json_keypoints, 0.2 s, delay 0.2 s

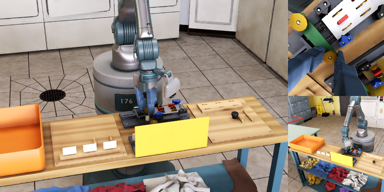R 502 51 867, 5 5 -100, 71 70 7, 25. Base. Camera 1927 -116 1725, -87 9 -48, 10 99 0
{"arm": {"points": [496.7, 45.9, 986.8, 486.2, 35.8, 865.6, 518.2, 67.0, 868.5]}, "base": [0.0, 0.0, 0.000]}

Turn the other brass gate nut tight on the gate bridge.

{"arm": {"points": [496.3, 43.2, 986.7, 494.2, 43.6, 866.3, 514.0, 46.1, 867.6]}}
